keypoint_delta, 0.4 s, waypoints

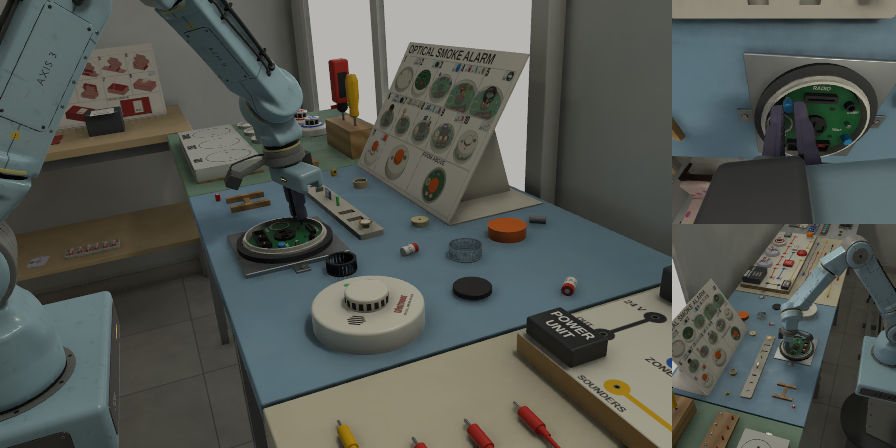R -100 338 902, 9 99 6, 57 0 -82, 10. Base. Camera 384, -4 38 92, 100 9 0

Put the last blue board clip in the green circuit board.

R500506500503499496498499504
